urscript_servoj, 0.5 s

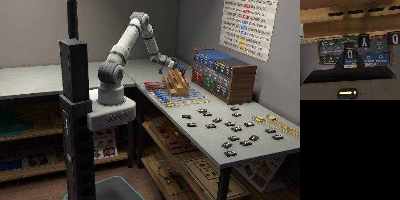R joints -28 48 95 79 -54 -39, 744 161 169, 79 -48 -38, 52 86 0, 31. Torso joints 519. Base. Camera -742 -1425 796, 56 74 -38, 81 -59 3
servoj([-0.4843, 0.8374, 1.6649, 1.3753, -0.9380, -0.6815])
rq_move(184)
set_torso([0.519])
set_base([0.000, 0.000, 0.0000])

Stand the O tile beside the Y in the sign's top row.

servoj([-0.5213, 0.9510, 1.6790, 1.1840, -1.2103, -0.4719])
rq_move(205)
